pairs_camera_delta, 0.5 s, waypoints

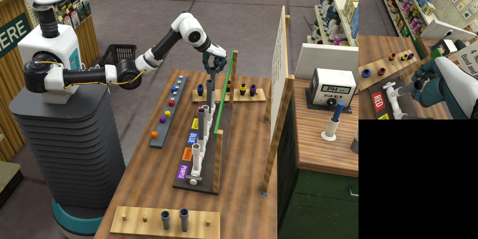R 137 -202 1249, 4 76 65, 89 -32 32, 18, tips 14 28 124, 25 60 126, 3 61 125, -10 43 56, -22 42 51. Base. Camera 906, -3 -76 -65

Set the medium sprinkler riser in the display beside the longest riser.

position x=-3 y=-22 z=-20 rotation rx=-0.1 ry=+0.0 rz=+0.1 grip=+31 thumb thumb_x=+1 thumb_y=-12 thumb_z=+0 index index_x=-1 index_y=+19 index_z=-1 middle middle_x=+1 middle_y=+19 middle_z=-1 ring ring_x=+0 ring_y=-3 ring_z=+5 little little_x=+0 little_y=-3 little_z=+4 | base forward=+0 left=+0 turn_left=+0.0
